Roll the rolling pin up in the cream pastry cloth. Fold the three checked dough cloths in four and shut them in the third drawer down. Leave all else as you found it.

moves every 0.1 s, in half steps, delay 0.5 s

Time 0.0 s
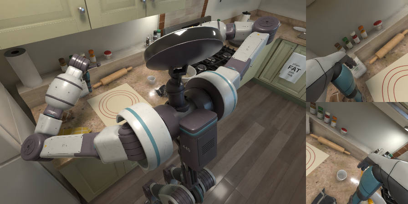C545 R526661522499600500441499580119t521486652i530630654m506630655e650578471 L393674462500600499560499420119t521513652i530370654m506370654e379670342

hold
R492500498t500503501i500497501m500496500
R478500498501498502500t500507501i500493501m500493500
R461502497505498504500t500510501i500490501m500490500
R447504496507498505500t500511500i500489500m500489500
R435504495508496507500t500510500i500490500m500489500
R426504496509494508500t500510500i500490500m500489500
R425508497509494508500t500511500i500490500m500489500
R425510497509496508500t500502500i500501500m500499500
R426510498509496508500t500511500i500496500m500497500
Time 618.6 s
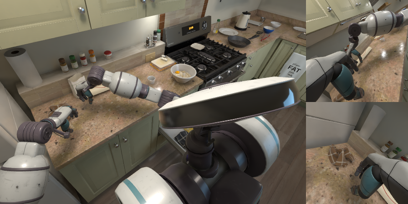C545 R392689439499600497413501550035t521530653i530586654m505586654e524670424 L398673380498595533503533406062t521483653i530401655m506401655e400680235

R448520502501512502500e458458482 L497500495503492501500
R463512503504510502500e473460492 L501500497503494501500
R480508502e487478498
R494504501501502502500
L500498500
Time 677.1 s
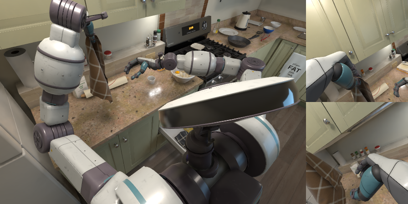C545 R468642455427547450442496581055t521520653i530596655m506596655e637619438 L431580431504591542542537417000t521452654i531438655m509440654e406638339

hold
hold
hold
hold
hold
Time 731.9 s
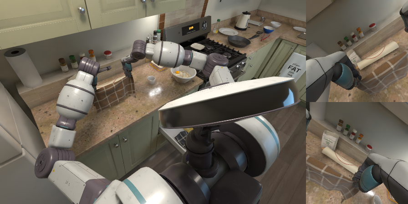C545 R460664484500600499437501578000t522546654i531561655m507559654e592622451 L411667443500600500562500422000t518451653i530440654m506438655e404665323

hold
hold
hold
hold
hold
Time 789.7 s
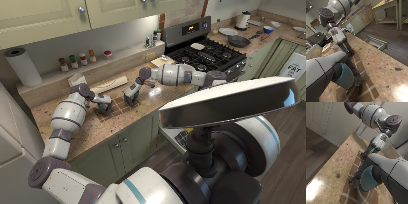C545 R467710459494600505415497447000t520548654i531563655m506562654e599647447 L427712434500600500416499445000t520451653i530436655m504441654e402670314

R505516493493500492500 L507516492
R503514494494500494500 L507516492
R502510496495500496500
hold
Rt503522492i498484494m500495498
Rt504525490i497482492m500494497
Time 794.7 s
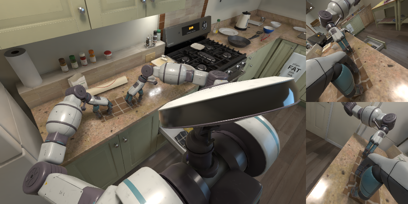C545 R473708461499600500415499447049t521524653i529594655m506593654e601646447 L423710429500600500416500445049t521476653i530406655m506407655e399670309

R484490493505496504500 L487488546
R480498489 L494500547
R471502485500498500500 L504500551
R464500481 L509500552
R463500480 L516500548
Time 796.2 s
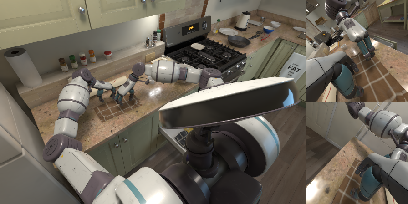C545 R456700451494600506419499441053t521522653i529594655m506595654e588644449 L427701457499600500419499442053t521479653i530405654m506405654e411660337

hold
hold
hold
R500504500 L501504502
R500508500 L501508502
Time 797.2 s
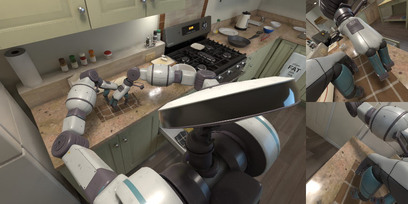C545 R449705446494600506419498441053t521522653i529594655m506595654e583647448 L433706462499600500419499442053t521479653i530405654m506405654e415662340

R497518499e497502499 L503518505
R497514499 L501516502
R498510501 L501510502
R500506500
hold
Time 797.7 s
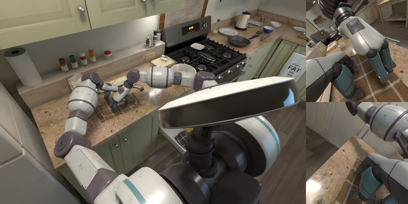C545 R449710446494600506419498441053t521522653i529594655m506595654e583650448 L434711463499600500419499442053t521479653i530405654m506405654e417664341

hold
hold
L500502500
R500504500 L500504500
R500508500 L500508500
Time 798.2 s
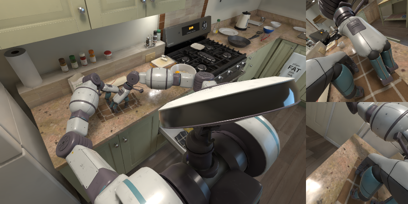C545 R449712446494600506419498441053t521522653i529594655m506595654e582650448 L434714464499600500419499442053t521479653i530405654m506405654e418665341

R498510501 L500510500
R498510501 L500510500
R500510500 L500508500
R500510500 L500508500
L500510500
Ri501501500
L498510501499500498500
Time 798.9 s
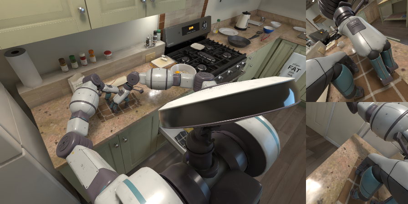C545 R448714446494600506420498441053t521522653i529594655m506595654e582651447 L434715464499600500419499442053t521479653i530405654m506405654e418666341

hold
Lt501499500i500499501
Rt501500501
Rt501501500i500499500m500498500 Lt501497500i500501500m500501500
Rt501505500i500496500m500495500 Lt501494500i500504500m500505500
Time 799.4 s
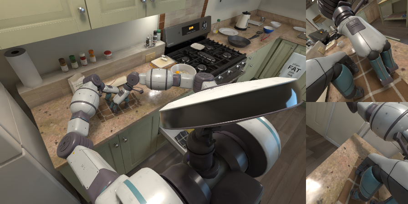C545 R448714446493600506419498441053t521521653i529594654m506595654e582651447 L435716464499600500419499442053t521479653i530406654m506405654e419666342

Li500506500
Ri500496500m500495500 Lm500505500
Ri500496500m500495500 L498508501t500495500i500506500m500505500
Rt501505500i500496500m500495500 L498508501t500495500i500506500m500505500
Ri500496500m500495500 Li500506500m500505500
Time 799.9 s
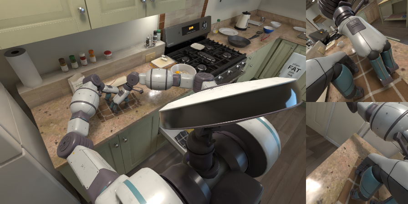C545 R448714446494600507419499441052t521521653i530594654m506593654e582651447 L434716464499600500419499442052t521479653i530406655m506407654e419666342

Ri500496500m500495500 L498510501t500495500i500506500m500505500
Rt501506500i500496500m500495500 Lt501495500i500507500m500505500
Ri500496500m500495500 Lt501494500i500507500m500505500
Rt501506500i500496500m500495500 Lt501494499i500507499m500505500
Rt501507500i500496500m500495500 L498510501t500494499i500507499m500505500
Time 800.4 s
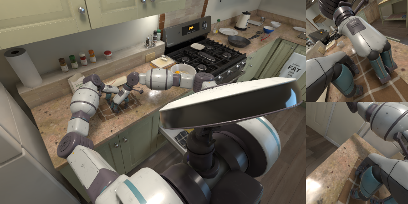C545 R448714446494600506419499441043t521523653i530589654m506585654e582651447 L435716464499600500419499442038t521473653i530414655m506415654e419666342

Ri500496500m500495500 Lt500494500i500506500m500505500
Rt500508500i500495500m500495500 Li500505500m500505500
Rt500508499i500495500m500495500 Lt500496500i500505500m500505500
Rt501509499i500495500m500495500 Lt500494500i500506500m500505500
Rt501509499i500495500m500495500 Lt500494500i500506500m500505500
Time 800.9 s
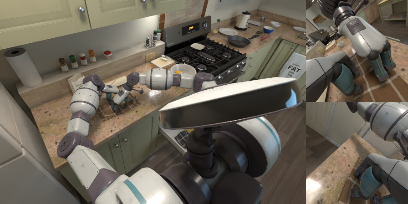C545 R448714446494600507419499441034t521526654i530583654m506578654e582651447 L435716464499600500419499442023t521467653i530424654m506422654e419666342

Ri500495500m500495500 Lt500494500i500506500m500505500
Rt500505500i500495500m500495500 Lt500493499i500507499m500505500
R502512503t500505500i500495500m500494500 Lt501498500i500508499m500505500
Rt500506500i500495500m500494500 Lt501498499i500504499m500506500
Rt500507500i500495500m500494499 Lm500506499
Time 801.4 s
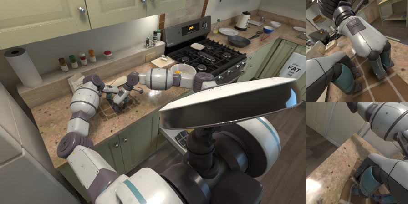C545 R448714446494600506419499441019t521534653i530577655m506570655e582651447 L434716463499600500419499442011t521462654i530431655m506430655e418666342

Rt500507500i500495500 Lt502487497i500508497m500503498
Rt500508499i500494500 Lt503474493i499516494m500506496
Rt500510499i500494500 Lt505462486i499524489m501509494
R498512501t500510499i500493499 L498512501t505462484i498523489m501510494
Rt501506499i500497499 Li499523489
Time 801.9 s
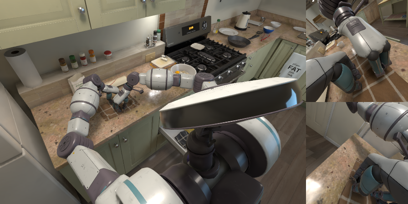C545 R448714446493600506419498441008t521538654i530570655m506564656e582651447 L435715464499600500419499442008t520463654i530434656m506436655e419666342

Rt502519494i500488495m500493497 Lm500510495
Rt504533488i499480492m501489495 Li498523489
Rt505542482i498476488m501486492 L498510501m501511495
Lt505463485i498524489
hold
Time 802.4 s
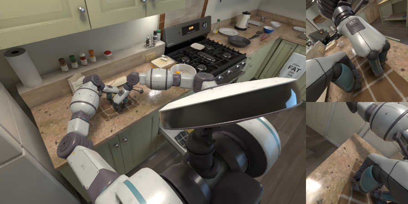C545 R448714446494600507419499441002t520541655i530564655m506563655e582651447 L435716463499600500419499442000t521458653i530438654m506437654e418666342

Rm504488494 Lt505462484
R500510500 L497512502t505461484m500511494
hold
R500512500m502486493
hold
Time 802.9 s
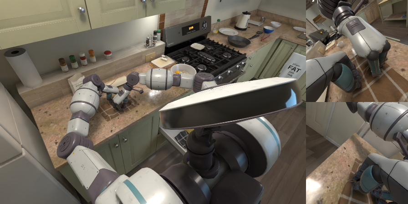C545 R448714446494600507419499441000t520542654i530562655m503562655e582651447 L435716464499600500419500442000t521458654i530440654m507437654e418666342

hold
Rm504487493
hold
L497510499
R499514503
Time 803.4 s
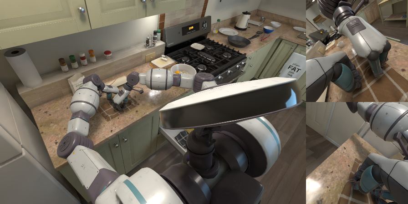C545 R448714446493600507419499441000t520542654i531562655m504562655e582651447 L435716464499600500419500442000t521458654i530440654m507438654e419666342

L497512502
R501512502
hold
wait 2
L496510500
hold
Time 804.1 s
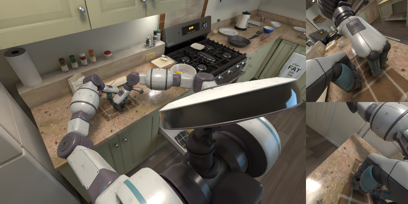C545 R448714446493600507419499441000t520542654i531562655m503562655e582651447 L435716464499600500419500442000t521458654i530440654m507438654e419666342

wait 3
R501506502 L498504501
R500500500 L498498501
R500488500 L497486499
R502476499 L499474498
R503464498 L501464497
R502462496 L502462496
R501460497 L502460496
R501464497 L502462496
R502466499e500478504 L502466499
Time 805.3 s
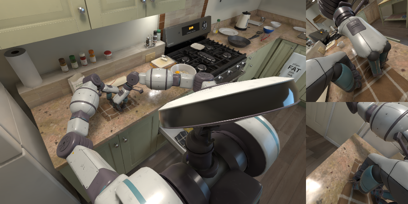C545 R448713446494600506420499441000t520542654i531562655m503562655e582651448 L435714464500600500419499442000t521458654i530440654m507438654e418666341

R502470499 L502472499
R500474500499502498500 L503476498
R502486499 L501484497
R500492500 L500492500
R500498500 L500498500500498500500
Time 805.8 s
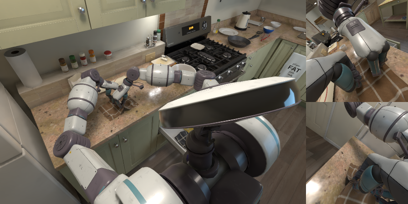C545 R449702446493600506420498441000t520542654i531562655m503562655e583646449 L435703463499600500419500442000t521458654i530440654m507438654e416662341

hold
L500502500
hold
R502494499 L502494499
R502486496 L502486496
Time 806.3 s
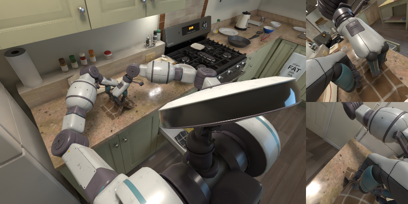C545 R449697445494600506419499441000t520542654i531562655m503562655e583643449 L435698462500600500419500441000t521458654i530440654m507438654e415660341

R505472493 L503472494
R508464491 L506464490
R510458490 L510456485e484482493
R511456487 L511454482e483480491
R511452482 L512452481e484482493
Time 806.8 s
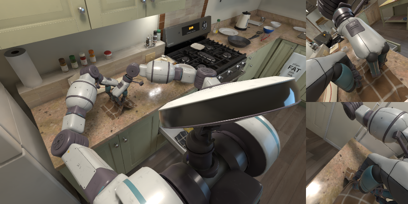C545 R449696445494600506419499441000t520542654i531562655m503562655e583643449 L436697462499600500419499441000t521458654i530440654m507438654e415660341

R512450481 L512452481499502498500
R514452480e514476504 L514452480
R515452482e514474504 L516452479
R516450479e515474503 L517450477
R518450476 L517450477
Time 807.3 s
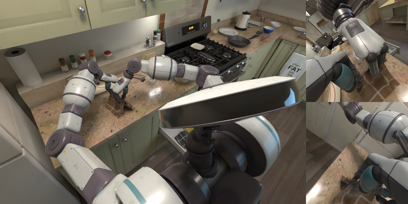C545 R452684442494600506419499441000t520542654i531562655m503562655e586638450 L438686459499600500419499441000t521458654i530440654m507438654e411656339

R519454473 L518454476
R521462472 L521462472
R523472468 L523472468
R526476465 L527478466
R528486464 L528486464
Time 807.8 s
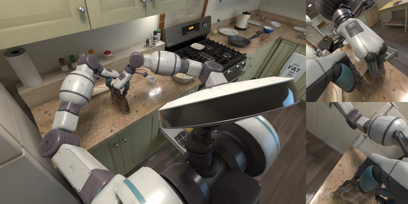C545 R456671437494600506419499441000t520542654i531562655m503562655e590632451 L442673453500600500419500441000t521458654i530440654m507438654e408652336

R527490466e524490498 L526490465
R523494471e521490497 L522494469
R517496477 L517498477
R510500485 L508500486
hold
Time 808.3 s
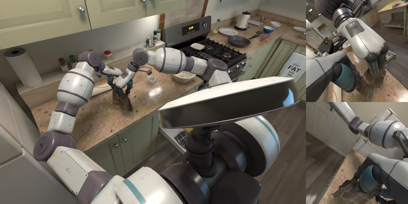C545 R462664428494600507419499441000t520542654i531562655m503562655e595629450 L449666445500600500419500441000t521458654i530440654m507438654e404652332

hold
hold
hold
hold
hold
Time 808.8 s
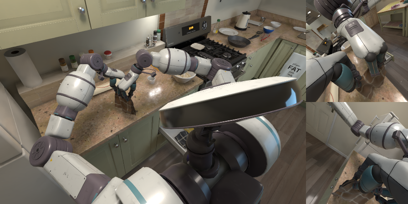C545 R466663423494600506419499441000t520542654i531562655m503562655e599628450 L452665439500600500419500441000t521458654i530440654m507438654e403653329

hold
hold
B499498500
B498495500
R503500501 L503500501 B497492500
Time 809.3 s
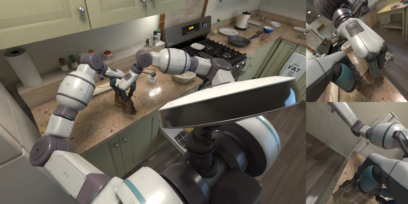C545 R466663423494600506419499441000t520542654i531562655m503562655e599628450 L452664440500600500419500441000t521458654i530440654m507438654e403653329

B496490500
B496488500
B495486500
B494483500
B492481500
